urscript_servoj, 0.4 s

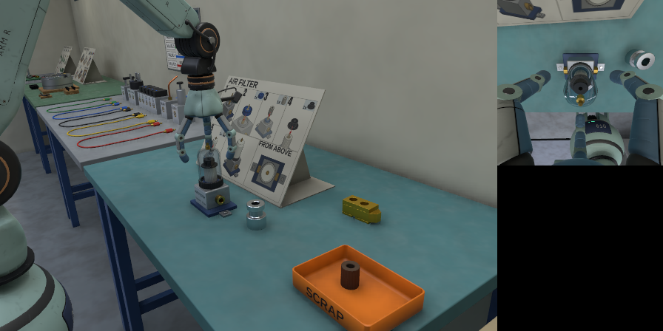R joints -13 11 108 -3 51 135, 416 98 145, 0 1 -100, -51 -86 -1, 100, tips 0 -58 147, 50 29 147, -50 29 147. Torso joints 205. Base. Camera 19 -712 439, 50 79 -35, 83 -55 -6
servoj([-0.2269, 0.1921, 1.8834, -0.0444, 0.8883, 2.3520])
rq_move(75)
set_thumb([0.000, -0.058, 0.147])
set_index([0.050, 0.029, 0.147])
set_middle([-0.050, 0.029, 0.147])
set_torso([0.205])
set_base([0.000, 0.000, 0.0000])

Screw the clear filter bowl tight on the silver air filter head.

servoj([-0.2339, 0.0704, 1.8375, -0.0409, 1.0571, 2.3508])
set_index([0.051, 0.029, 0.147])
set_middle([-0.050, 0.030, 0.146])
set_base([0.000, 0.000, 0.0001])
